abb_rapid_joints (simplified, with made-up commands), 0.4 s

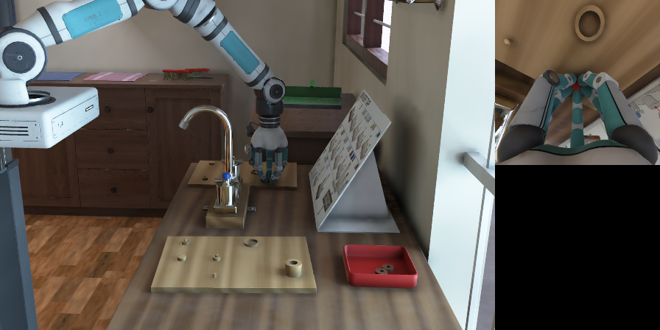R joints -31 60 76 0 43 47, 607 325 828, 0 0 -100, 96 -29 0, 14, tips 0 -17 147, 14 -5 147, 8 11 147, -9 12 147, -16 -5 147. Torso joints 737. Base. Camera 678 -1242 1352, -8 95 -30, 100 8 0
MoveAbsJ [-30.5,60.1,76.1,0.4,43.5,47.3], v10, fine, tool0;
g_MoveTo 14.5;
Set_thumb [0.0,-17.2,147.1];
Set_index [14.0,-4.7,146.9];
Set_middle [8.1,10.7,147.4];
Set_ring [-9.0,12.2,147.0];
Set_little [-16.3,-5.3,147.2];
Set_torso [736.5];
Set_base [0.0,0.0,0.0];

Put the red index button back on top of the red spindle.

MoveAbsJ [-30.6,59.4,76.4,0.3,44.1,45.4], v20, fine, tool0;
g_MoveTo 0.0;
Set_thumb [0.0,0.7,136.3];
Set_index [-9.8,3.6,130.3];
Set_middle [-5.3,-7.8,131.3];
Set_ring [5.7,-7.6,131.1];
Set_little [8.4,3.1,130.4];
Set_base [0.2,0.0,0.0];
